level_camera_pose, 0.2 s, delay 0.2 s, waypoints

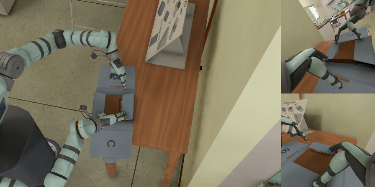R -118 1362 617, 6 74 67, 100 -5 -3, 81, tips 12 -17 100, 17 93 103, 5 95 102. L -96 1344 765, -10 96 -28, -71 13 69, 55, tips 13 7 104, 13 -85 105, 5 -36 63. Base. Camera 2205, 0 89 47, 100 -1 0
R470840404506574567600495497081t500500500i500500500m500500500 L476836441490596472429513569055t500500500i500500500m500500500 B500500500

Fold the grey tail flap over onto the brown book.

R470842404506575566600495497081t489501498i500501499m492498501 L450844465515593468419531550059t500502499i500498499
